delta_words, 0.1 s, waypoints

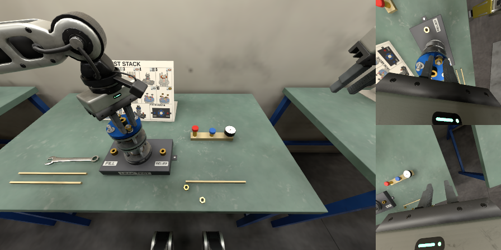R 389 156 281, 5 97 25, 98 0 -20, 29. L -171 255 246, 0 100 0, -56 0 -83, 24. Base. Head 0 46. Camera 1282, 0 72 70, 100 0 0

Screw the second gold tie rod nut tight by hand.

R near 1 tipaway 0 L right 0 ccw 38 B500500500 E504501
